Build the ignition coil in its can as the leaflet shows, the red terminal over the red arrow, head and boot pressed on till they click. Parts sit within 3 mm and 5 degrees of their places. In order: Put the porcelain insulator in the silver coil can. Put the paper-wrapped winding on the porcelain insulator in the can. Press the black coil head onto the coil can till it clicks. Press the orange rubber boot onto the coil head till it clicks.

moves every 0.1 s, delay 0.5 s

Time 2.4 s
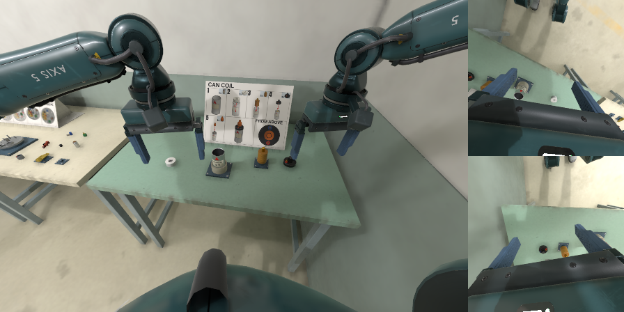C541 R552570329499600500401499489110e595483276 L469566321501600500401501490110e401528291

hold
B503501499
B509505497
B519511494
B529516490
B538521487
B545525485
B551528483
B555530482
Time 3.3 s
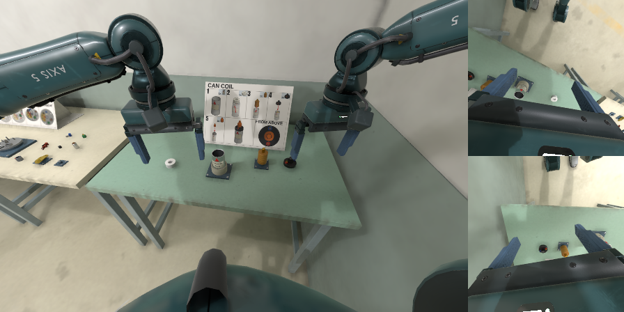C541 R552570329499600500401499489110e596483276 L469565321501600500401501490110e401528290

B559532481
B560533480
B560532480
B558531480
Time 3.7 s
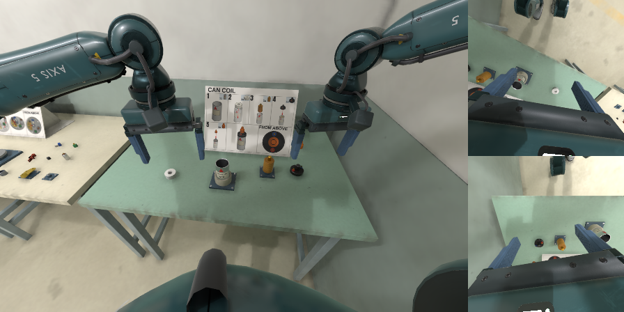C541 R552570329499600500401499489110e597483274 L469565321501600500401501490110e402528288

B555530481
B550528483
B543524486
B536519488
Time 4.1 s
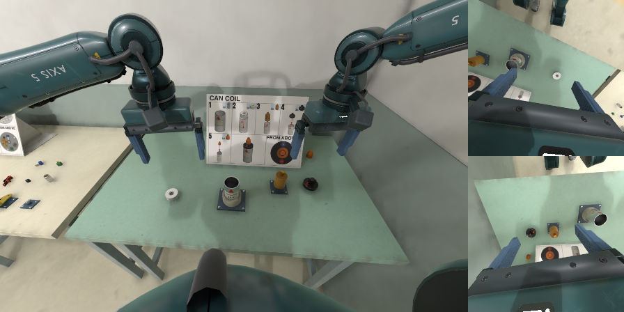C541 R552570329499600500401499489110e597483273 L469566320501600500401501490110e403528287

B527515491
B518510494
hold
hold
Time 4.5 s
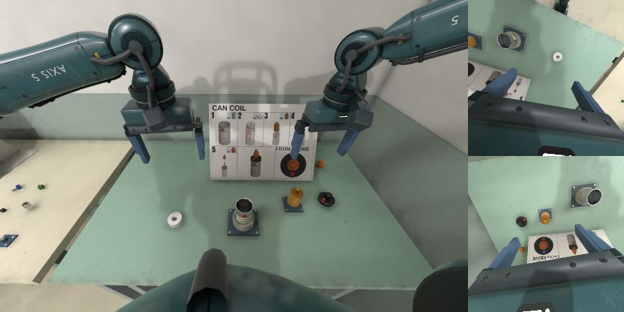C541 R552570329499600499401499489110e597483274 L469566320502600500401502490110e402528288

hold
hold
hold
hold
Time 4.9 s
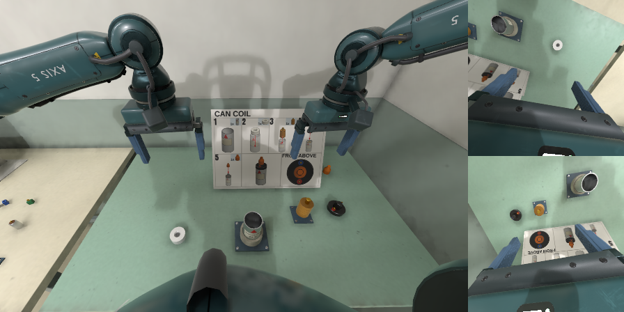C541 R552570329499600499401499489110e596483275 L469566320502600500401502490110e401528290

hold
L498507498500500500494
L496515496500500500489
L494522493
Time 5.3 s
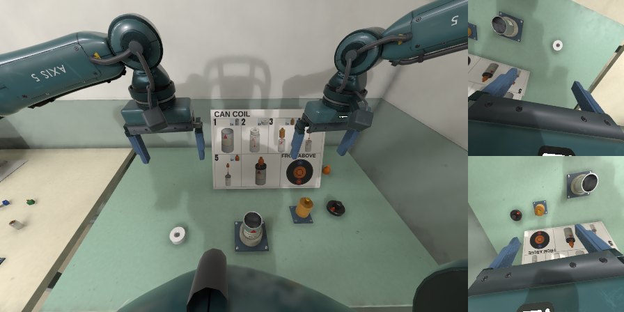C541 R552570329499600500401499489110e595483276 L469566320501600500401501490110e401528291

L494526492500500500493
L492530490
L491533489500500500494
L490534487
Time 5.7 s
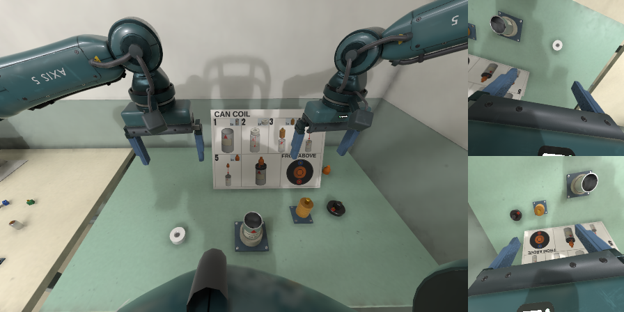C541 R552570329499600500401499489110e595483276 L468567320501600500401501490105e400528291

L491537486500500500495
L492538487
L492540488500500500494
L492541491
